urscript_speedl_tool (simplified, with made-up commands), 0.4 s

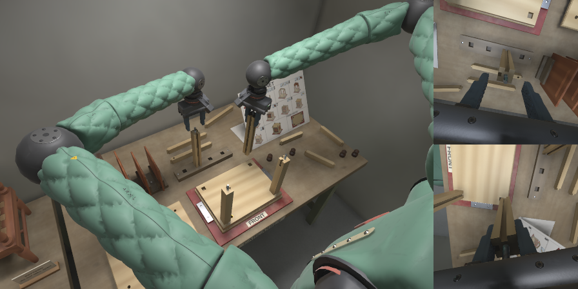R 145 677 743, 0 100 0, -80 0 60, 30. L -79 708 752, 0 100 0, -85 0 -53, 56. Base. Camera 998, 1 74 67, 100 -1 0

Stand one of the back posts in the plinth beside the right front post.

right: speedl(in_tool([-0.015, -0.042, 0.129, 0.00, -0.01, 0.79]), a=5)
right: rq_move(255)
left: speedl(in_tool([-0.002, 0.000, 0.003, 0.00, 0.00, 0.00]), a=5)
left: rq_move(126)
set_base([0.000, 0.000, 0.000])
